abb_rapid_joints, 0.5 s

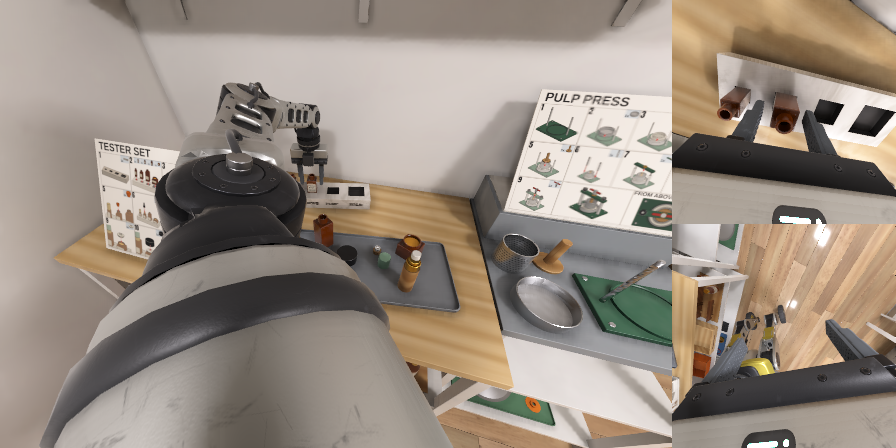R joints -3 122 31 125 -50 91 -135, 293 -278 363, 0 0 -100, 0 -100 0, 110. L joints 75 87 -103 42 111 -71 -164, 249 737 79, -1 0 -100, 91 -42 -1, 54. Torso joints 476. Base. Head 68 43. Camera 71 77 514, 27 67 -69, 93 -38 0
T_ROB_R: MoveAbsJ [-3.5,121.8,30.7,124.5,-49.5,90.9,-135.3], vmax, fine, tool0;
T_ROB_R: g_MoveTo 110.0;
T_ROB_L: MoveAbsJ [74.5,86.7,-103.3,41.5,111.5,-71.0,-163.5], vmax, fine, tool0;
T_ROB_L: g_MoveTo 54.5;
Set_torso [476.0];
Set_base [0.0,0.0,0.0];
Set_head [68.0,43.3];

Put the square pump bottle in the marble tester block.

T_ROB_R: MoveAbsJ [-3.3,121.6,30.6,124.7,-49.6,90.9,-135.3], vmax, fine, tool0;
T_ROB_L: MoveAbsJ [77.8,90.4,-100.3,47.8,105.4,-74.0,-159.3], vmax, fine, tool0;
T_ROB_L: g_MoveTo 54.4;
Set_base [0.0,-0.1,0.0];
Set_head [67.9,43.3];
